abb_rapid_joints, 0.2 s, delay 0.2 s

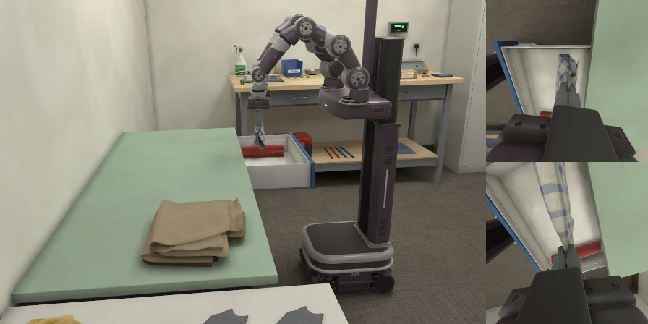R joints -20 37 3 103 1 35 -61, 455 -45 293, 2 1 -100, 99 -16 1, 7. L joints -4 30 20 90 0 39 85, 485 158 289, 1 0 -100, 99 -17 0, 5. Torso joints 717. Base. Camera 683 2052 759, -6 -94 -32, -100 7 -2
T_ROB_R: MoveAbsJ [-19.9,37.4,2.9,103.4,0.5,35.2,-61.1], vmax, fine, tool0;
T_ROB_R: g_MoveTo 7.3;
T_ROB_L: MoveAbsJ [-4.4,30.5,19.9,90.4,-0.4,38.9,85.1], vmax, fine, tool0;
T_ROB_L: g_MoveTo 5.0;
Set_torso [717.4];
Set_base [0.0,0.0,0.0];

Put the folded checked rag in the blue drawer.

T_ROB_R: MoveAbsJ [-17.2,40.3,3.4,100.7,-0.5,32.7,-66.4], vmax, fine, tool0;
T_ROB_R: g_MoveTo 7.8;
T_ROB_L: MoveAbsJ [-6.0,32.5,20.6,89.1,0.1,35.8,89.5], vmax, fine, tool0;
T_ROB_L: g_MoveTo 0.0;
